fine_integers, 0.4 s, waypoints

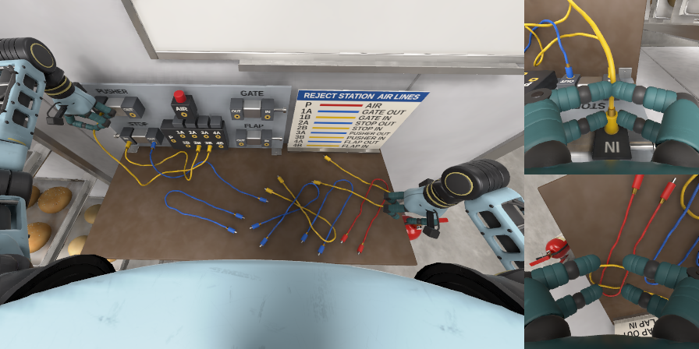R 287 -385 132, 0 0 -100, 29 96 0, 20, tips 19 -18 109, 19 18 109, -19 18 109, -19 -18 109. L 520 509 210, 2 1 -100, 1 100 1, 0, tips 18 6 107, 19 -6 107, -19 -11 106, -19 12 108. Base. Head 1 62. Camera 114 2 676, 47 1 -88, 2 -100 0
28685,-38541,13158,4618,31065,29,1958,1857,-1787,10910,1857,1791,10892,-1857,1791,10892,-1857,-1780,10902,51961,50900,21021,158,31236,84,0,1847,594,10691,1857,-586,10667,-1857,-1104,10635,-1857,1173,10794,0,0,0,221,10790

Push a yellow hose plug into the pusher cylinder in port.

28796,-38549,13123,4618,31067,36,2039,1857,-1844,10858,1857,1818,10906,-1857,1818,10906,-1857,-1826,10910,52016,50803,20871,202,31311,61,241,1848,1346,10792,1857,-1241,10718,-1857,-1357,10686,-1857,1329,10695,-15,-2,3,215,10784
